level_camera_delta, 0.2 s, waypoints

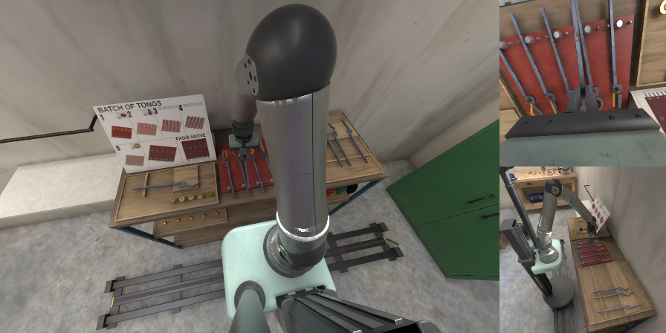R -23 596 428, 1 100 0, -99 1 -13, 9. Base. Camera 685, 0 85 53, 100 0 0

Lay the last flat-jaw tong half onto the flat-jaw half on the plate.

R449502486500500500491
